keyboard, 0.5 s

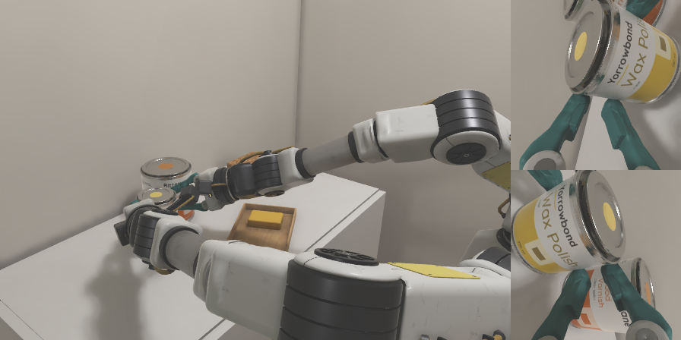R -147 386 745, -92 34 20, -29 -93 23, 12. L -208 387 668, -41 34 84, 29 93 -23, 13. Camera 483, 0 40 92, 100 0 0

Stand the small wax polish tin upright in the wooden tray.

R> d96 w12 q4 x1 L> d100 r1 w9 q4
